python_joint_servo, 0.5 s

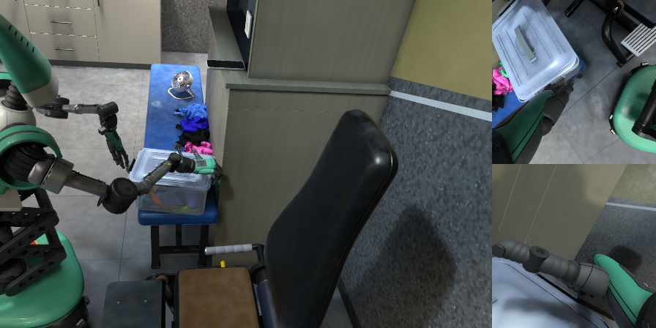R joints 79 26 -70 66 -9 -51 96, 818 -176 190, 55 -1 -84, 77 -37 51, 31, tips 122 1 32, 19 46 121, 5 47 120, -11 45 114, -26 47 102. L joints 70 33 -55 118 62 -113 39, 416 87 232, -53 31 -79, -68 39 61, 28, tips 55 -104 74, 26 -141 100, 4 -152 99, -18 -145 97, -39 -121 88. Torso joints 69. Base. Camera 44 -1360 1300, 50 63 -59, 83 -55 11
right.servo_j([1.381, 0.447, -1.226, 1.146, -0.158, -0.890, 1.680])
right.gripper.move(0.031)
right.move_thumb(0.122, 0.001, 0.032)
right.move_index(0.019, 0.046, 0.121)
right.move_middle(0.005, 0.047, 0.120)
right.move_ring(-0.011, 0.045, 0.114)
right.move_little(-0.026, 0.047, 0.102)
left.servo_j([1.222, 0.576, -0.967, 2.066, 1.076, -1.965, 0.678])
left.gripper.move(0.028)
left.move_thumb(0.055, -0.104, 0.074)
left.move_index(0.026, -0.141, 0.100)
left.move_middle(0.004, -0.152, 0.099)
left.move_ring(-0.018, -0.145, 0.097)
left.move_little(-0.039, -0.121, 0.088)
torso.move(0.069)
base.move(0.000, 0.000, 0.000)

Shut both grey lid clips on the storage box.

right.servo_j([1.375, 0.448, -1.229, 1.164, -0.148, -0.903, 1.675])
right.move_thumb(0.122, 0.000, 0.032)
right.move_index(0.023, 0.052, 0.124)
right.move_middle(0.005, 0.042, 0.115)
right.move_ring(-0.011, 0.046, 0.115)
right.move_little(-0.021, 0.045, 0.101)
left.servo_j([1.283, 0.582, -1.008, 2.039, 1.118, -1.932, 0.688])
left.gripper.move(0.033)
left.move_thumb(0.055, -0.104, 0.075)
left.move_index(0.027, -0.144, 0.096)
left.move_middle(0.005, -0.163, 0.087)
left.move_little(-0.040, -0.123, 0.085)
torso.move(0.068)
base.move(0.000, 0.000, -0.001)
